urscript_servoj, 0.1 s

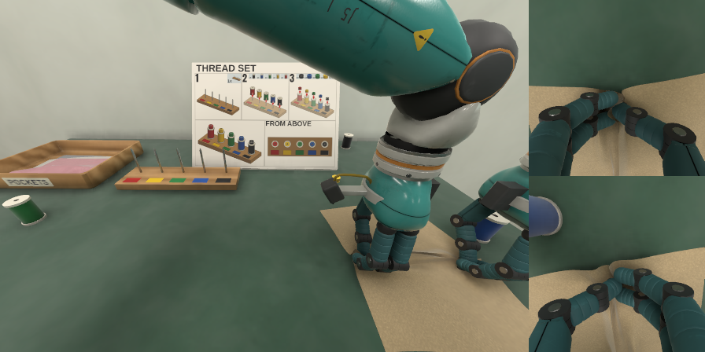R joints 62 76 -74 118 77 -70 -121, 367 -290 15, 0 1 -100, -100 3 1, 0, tips 0 -4 142, 12 5 144, -12 5 144. L joints 98 6 -95 75 -87 67 86, 371 -139 16, -2 -1 -100, 100 -3 -2, 0, tips 0 4 142, 12 -7 145, -12 -8 145. Torso joints 481. Base. Head 3 32. Camera 198 5 258, 85 5 -53, 5 -100 0
servoj([1.0860, 1.3282, -1.2948, 2.0578, 1.3355, -1.2150, -2.1042]) # right
rq_move(255) # right
set_thumb([0.000, -0.004, 0.142]) # right
set_index([0.012, 0.005, 0.144]) # right
set_middle([-0.012, 0.005, 0.144]) # right
servoj([1.7069, 0.1125, -1.6612, 1.3107, -1.5247, 1.1723, 1.5053]) # left
rq_move(255) # left
set_thumb([0.000, 0.004, 0.142]) # left
set_index([0.012, -0.007, 0.145]) # left
set_middle([-0.012, -0.008, 0.145]) # left
set_torso([0.481])
set_base([0.000, 0.000, 0.0000])
set_head([0.0541, 0.5596])

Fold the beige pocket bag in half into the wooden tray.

servoj([1.0915, 1.3341, -1.2904, 2.0643, 1.3428, -1.2211, -2.1035]) # right
rq_move(238) # right
set_thumb([0.000, -0.018, 0.146]) # right
set_index([0.012, 0.017, 0.147]) # right
set_middle([-0.012, 0.017, 0.147]) # right
servoj([1.7062, 0.1124, -1.6621, 1.3109, -1.5255, 1.1716, 1.5058]) # left
set_thumb([0.000, -0.012, 0.132]) # left
set_index([0.012, 0.007, 0.138]) # left
set_middle([-0.012, 0.006, 0.138]) # left
